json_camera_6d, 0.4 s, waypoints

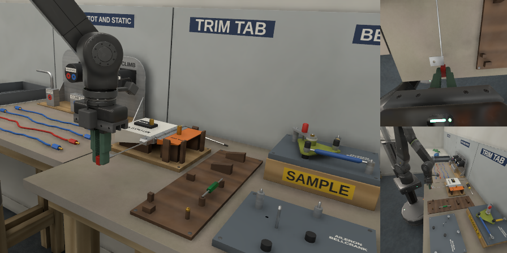R -194 67 654, -8 95 29, 87 21 -45, 11. Base. Camera 345, 8 -96 -29
{"arm": {"position": [-0.194, 0.067, 0.654], "rotation": [0.492, -0.216, 0.843, 0.867, 0.209, -0.453], "gripper": 0.011}, "base": [0.000, 0.000, 0.000]}

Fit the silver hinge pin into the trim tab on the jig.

{"arm": {"position": [-0.143, 0.046, 0.741], "rotation": [0.493, -0.212, 0.844, 0.867, 0.201, -0.456], "gripper": 0.000}, "base": [0.000, 0.000, 0.000]}
